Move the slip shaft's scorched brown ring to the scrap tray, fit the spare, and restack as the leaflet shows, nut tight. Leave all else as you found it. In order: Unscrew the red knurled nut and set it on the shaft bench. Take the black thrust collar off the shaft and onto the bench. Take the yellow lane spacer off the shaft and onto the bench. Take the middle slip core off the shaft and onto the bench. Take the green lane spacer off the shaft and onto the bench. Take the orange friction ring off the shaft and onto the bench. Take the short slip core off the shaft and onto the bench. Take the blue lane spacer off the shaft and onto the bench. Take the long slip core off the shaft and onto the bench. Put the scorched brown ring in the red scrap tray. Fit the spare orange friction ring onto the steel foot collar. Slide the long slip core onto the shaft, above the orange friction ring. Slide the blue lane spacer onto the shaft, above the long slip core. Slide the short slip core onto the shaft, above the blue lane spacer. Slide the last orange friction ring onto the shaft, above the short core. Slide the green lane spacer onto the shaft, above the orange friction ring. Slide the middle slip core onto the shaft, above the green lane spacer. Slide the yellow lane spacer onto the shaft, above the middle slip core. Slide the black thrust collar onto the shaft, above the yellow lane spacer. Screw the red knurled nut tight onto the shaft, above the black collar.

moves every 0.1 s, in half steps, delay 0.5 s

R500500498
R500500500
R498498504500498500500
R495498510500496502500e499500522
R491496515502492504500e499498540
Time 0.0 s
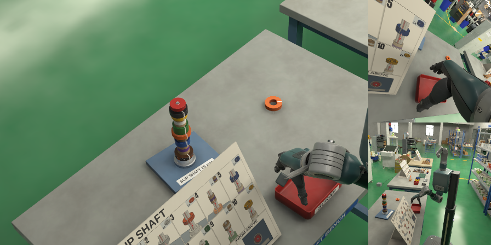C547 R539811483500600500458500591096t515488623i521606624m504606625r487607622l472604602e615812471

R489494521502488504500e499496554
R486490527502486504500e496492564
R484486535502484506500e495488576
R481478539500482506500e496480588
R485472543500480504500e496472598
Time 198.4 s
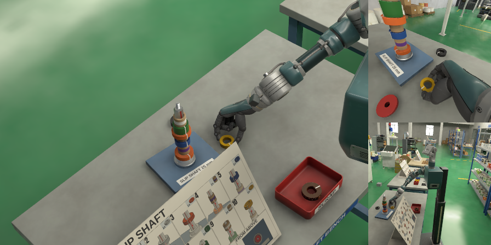C547 R500843552476587456412500548024t515519624i515572625m506543572r490540564l479539557e603769591

hold
R500498498
R500488498m500501498r500501499l500501499
R500474498
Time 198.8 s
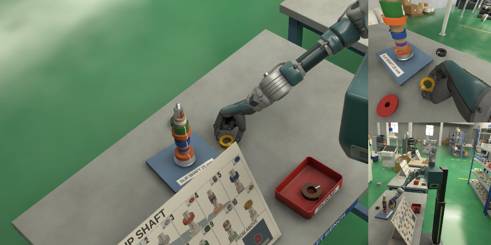C547 R500843552476587456412500548023t515520624i516573625m507544566r490540559l479540554e603769591

R498448498e499468516
R492424497r499501499e499454522
R480408495500496500500
R468406492500492500500
R458404491500490500500
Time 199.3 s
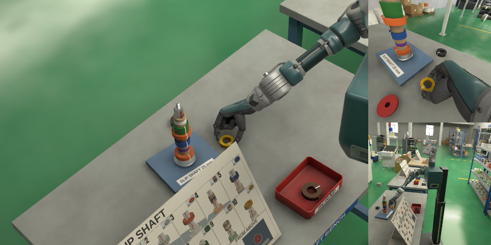C547 R500842552476587456412500548023t515520624i516573625m507544564r490541557l478541552e603769592

R454404491500490500500
R454404491500488500500
R456406491500488500500e459450509
R456406491500490500500
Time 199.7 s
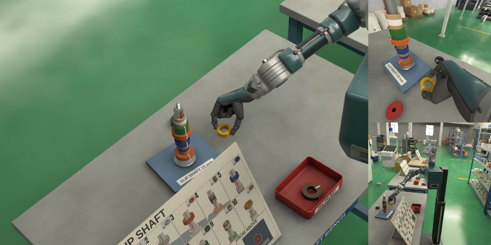C547 R498827552476587456412500548024t515520624i516573625m507545563r490542556l478542551e602761595

R455406489500490500500
R454404491500490500500
R456408491500490500500
R464424492500492500500
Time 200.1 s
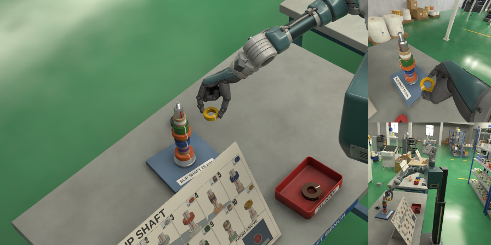C547 R489807550479587454409500541024t515520624i516573625m507545563r490542556l478542551e595752598

R472442492500494500500
R486468493t502517496r500501500
R496488496
hold
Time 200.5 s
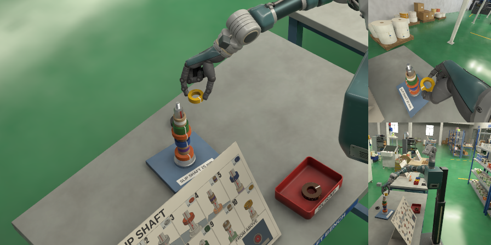C547 R479787548483586453406500534024t515520624i516573625m507545563r490542556l478542551e586743599

hold
hold
hold
R500500498
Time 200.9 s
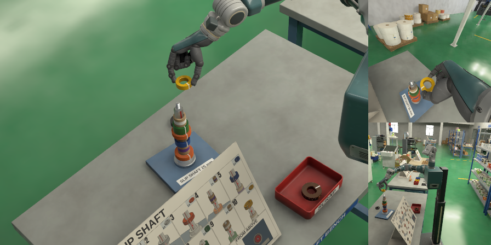C547 R474775547485586452404500529024t515520624i516573625m507545563r490542556l478542551e580738598

hold
hold
R500500496
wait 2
R492500467e480494495
R482502439502498500500
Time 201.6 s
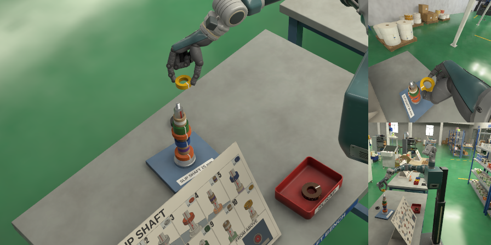C547 R473775547485586452404500530024t516520624i516573625m507545563r490543556l478542551e580738598

R478508430
R484518441
R492532465
R499544486
R502546496
R502542496t501513498i501487498
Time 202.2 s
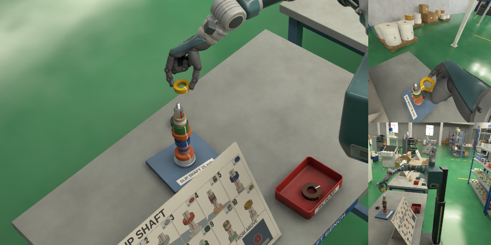C547 R472775542485586452404500529024t516520624i516573625m507545563r490543556l478542551e575738597

R500538496t500504499i500496499
R500534496t500499500i500501500e500512498
R500522498t500499500
Rt500498500i500501500
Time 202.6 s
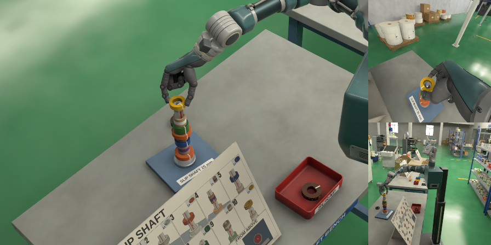C547 R469782534486587452404500529024t516520624i516573625m507545563r490543556l478542551e570742594

R502500498500500500500t500498500i500502500
Rt500494500i500506500m500500502r500499501l500499501
Rt499493500i500507500m500499506r500499504l500498504
R500500496l500499503
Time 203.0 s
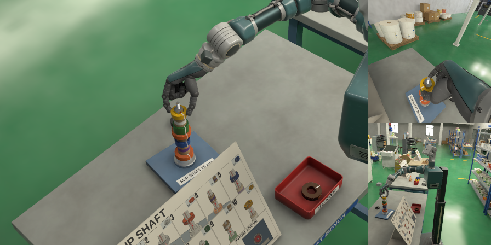C547 R469790534486587452404500529025t516519624i515574625m507545563r490543556l478542551e570746593

Rm500500506r500499507l501498503
R502498500m500500506l501498503
R507492520r500499504l501499503
R513488543t500499500i500502500r500500502
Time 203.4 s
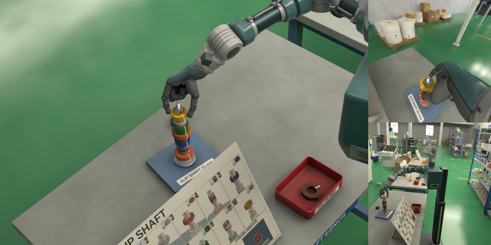C547 R469791534486587452404500529030t516516624i515577625m507545563r490542556l478541552e570746593

R516498563500502500500t500497500i500503500l500500501
R514516569500504500500i500503500r500500501l500500501
R502544564500510500500m500500501l500500501
R490566558500514500500e510520499
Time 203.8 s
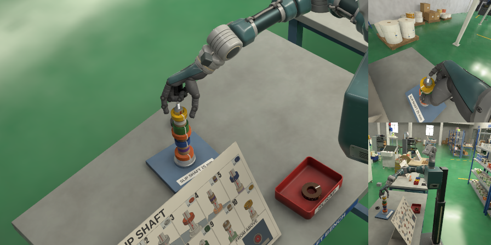C547 R469791534486587452404500529038t515510624i515582625m507544571r490541564l479539556e570746593

R487580551500516500500e500526494
R485582551502516500500l501501501
R487584551502516500500
R487582551500516502500
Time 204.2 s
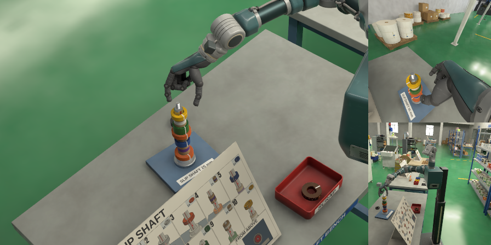C547 R472792546485587452405500530041t515508624i515585625m507544574r490540566l478538558e578745596

R487582551500516502500
R485580549502516500500
R487568541502514500500
R492550530502510500500e485518487
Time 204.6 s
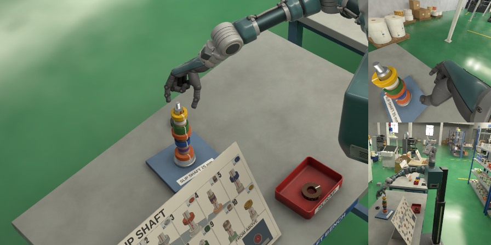C547 R469807559480587454408501540042t515507624i515586625m506544575r490540566l479539559e579750595

R497526516
hold
hold
hold
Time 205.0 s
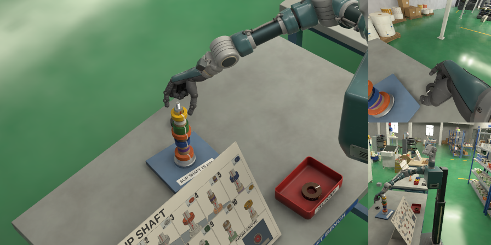C547 R465825570475586456413501550042t515507624i515586625m506544575r490540566l479539560e577759592

hold
hold
hold
hold
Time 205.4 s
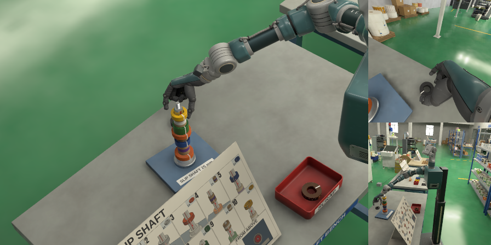C547 R464832575473587458416500554042t515507624i515586625m506544575r490540566l479539560e575761590

hold
R502518496
R502540496
R502546496
R500536496t500503500i500497500
R502524496t500508500i500491500
R502510496t500512500i500488500
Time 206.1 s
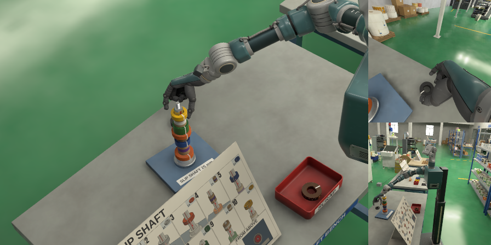C547 R464832575473587458416500554042t515507624i515586625m506544575r490540566l479539560e575761590

Rt500511500i500490500
Rt500503500i500499500
Rt500503499i500494499m500500499r500500499l500500499
Rt500509499i501487498m500500497r500500497l500500497
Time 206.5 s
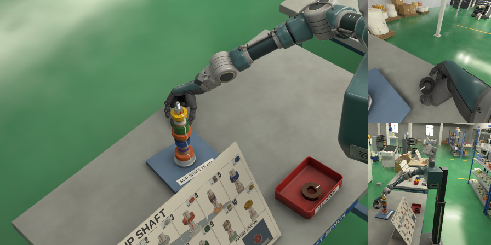C547 R464842575474587458416500554040t515509624i515584625m506544575r490540566l479539560e573765588

Rt501515498i502482497
Rt501516498i502484497m500500497r500500497l501500497
Rt501520496i502482496m500500497r500500497
Rm500500497r500500497l501501498
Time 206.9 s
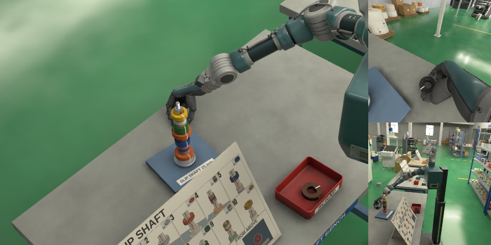C547 R464842575473587458416500554030t515516625i515577626m506544575r490540566l479539560e573766587

Rm500500497r500500497l500500498
Rt501518497m500500497r500500497l500500498
hold
Rm500500497r500501498l500501498
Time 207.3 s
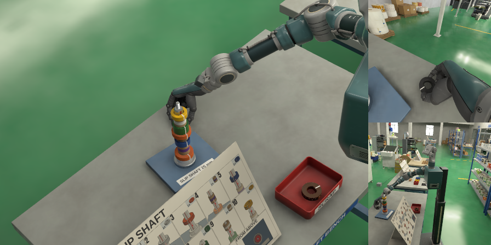C547 R464842575473587458416500554029t515515624i515574625m507544571r490540563l479539556e573766587

hold
R500488496
R500474496m500501498r500501499l500501499
R502446494
R505422488
R508406476500494500500r499501499e518456525
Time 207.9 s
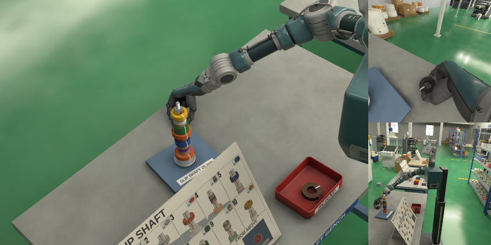C547 R464842575473587458416500554028t515516624i515574625m507544566r490540558l479540553e573766587

R510404465500488500500e514448525
R513404457500486500500e513450523
R515406453500486500500e513456519
R515406451498484500500e511458515
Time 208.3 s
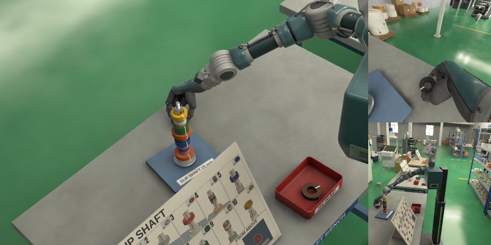C547 R464839575473587458416500554029t515516624i515574625m507544563r490541557l478541552e574764589

R515406451498484500500e507458512
R515406451500484500500
R515408451500484498500
R513406451500484498500
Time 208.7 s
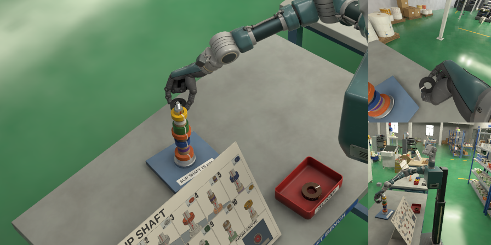C547 R466817569476587457413499549029t515516624i515574625m507545563r490542556l478542551e578755594

R513410451500486500500
R513422459500488500500
R510442469500490500500e496474502
R505468482e494482500
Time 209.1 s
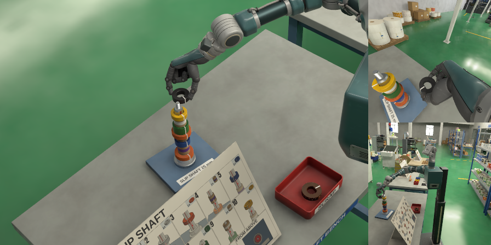C547 R469797559480587454408499539029t515516624i515574625m507545563r490542556l478542551e580746597

hold
R500500496
hold
R499498492
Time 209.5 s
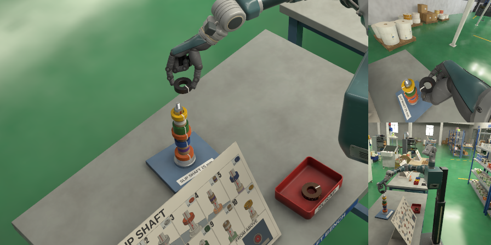C547 R473779549485587453404500529029t515516624i515574625m507545563r490542556l478542551e580739598

R492498471
R485500449
R480502437500502500500
R482508439
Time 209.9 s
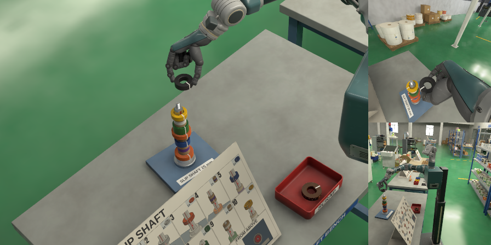C547 R473775548486587452404500527029t515516624i515574625m507545563r490542556l478542551e579737598

R489526457500502500500
R497542478e488516493
R501542492
R500534496t500514498i502486498
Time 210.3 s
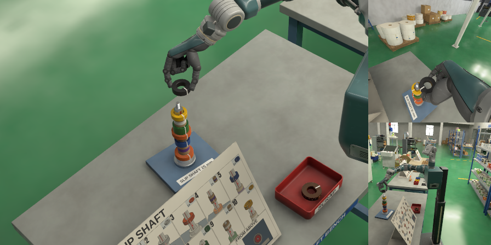C547 R471775541486587452404500527029t515516624i515574625m507545563r490542556l478542551e576737597

R500528498t500505500i501495500
R502524498t500499500i500501500
R502514498
Rt501498500i500501500
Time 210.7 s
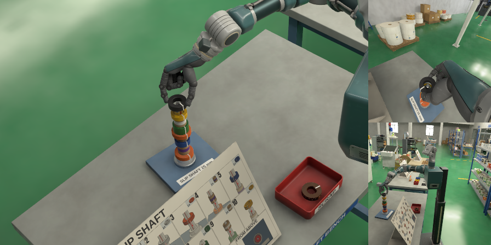C547 R469780534486587452404500528029t515516624i515574625m507545563r490542556l478542551e570740594

Rt500498500i500502500
Rt500495500i500507500m500500502r500499501l500499501
Rt500494500i500509500m500499506r500497503l500499504
Rt500496500r500499506l500499503
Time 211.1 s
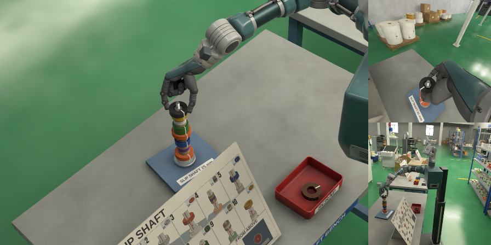C547 R469787534486587452404500528031t515514624i515576626m507545563r490542556l478542551e570743594

Rm500500506r500500504l501499505
R502498498m500500506r500500503l501499504
R505488510r500500502l501499504
R508478527r500500502l500500502
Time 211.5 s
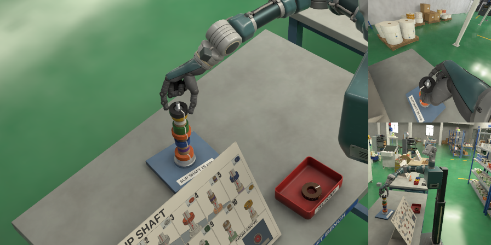C547 R469787534486587452404500528037t515511624i515581626m507545564r490541557l478541552e570743594

R513466543r500500502
R517462551r500500502l500500501
R515466543r500500502
R510476529
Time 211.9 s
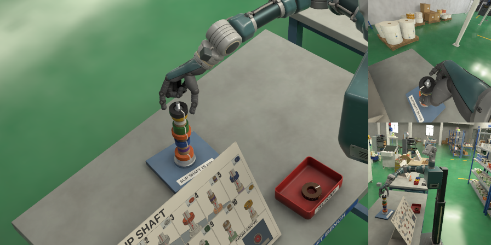C547 R469787534486587452404500528042t515508624i515586626m507544573r490540563l479539558e570743594

R505486514
hold
hold
hold
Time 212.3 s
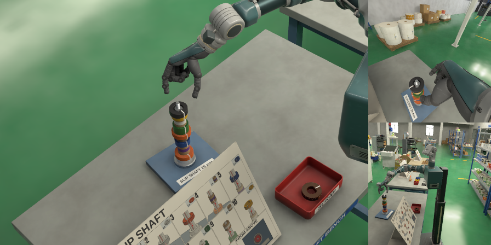C547 R472780544486587452404500529042t515508624i515586626m507544574r490540565l478539559e576740596

Ri500501500m500500501
Rt500495501i502506501m499501512
Rt500488500i505512500m498514535
Rt500484499i506513499m499537546
Rt500486498i507513498m501557535
Rm502546515
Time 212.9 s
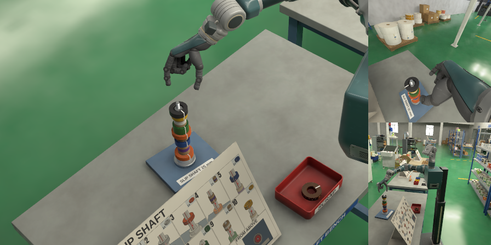C547 R472778547486587452404500528042t515508624i515586626m507544574r490540566l478539560e579738598

Ri502504499m501527501
hold
hold
R516512497504490500500t500505501i500492501m500494500
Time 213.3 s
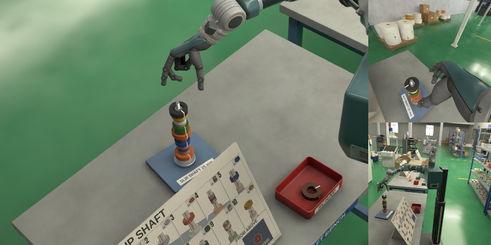C547 R473778547486587452404500528076t515493624i520599625m505568619r490540566l478539560e579738598

R534528498510480501500t500510501i500486501m500487500
R548540501512470501500t500513501i500486501m500487501e534502508
R554546501514466501500t500513500i500488500m500488500
R556550500516464501500t500512500i500490500m500488500
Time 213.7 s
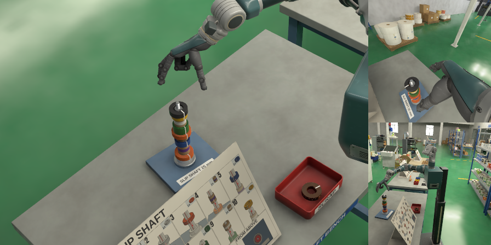C547 R473778547486587452404500528096t515488623i524606624m506606625r490540566l478539560e579738598

R558552498516464499500t500505500i500498500m500498500
R556548498514464501500t501520499i500491500m500491499r500500498l501500498
R554548495514464501500t500504500i500498500m500496500r501500500l501500500
R551550491516464501500t500512499i500493499m500492499r500500499l500500499
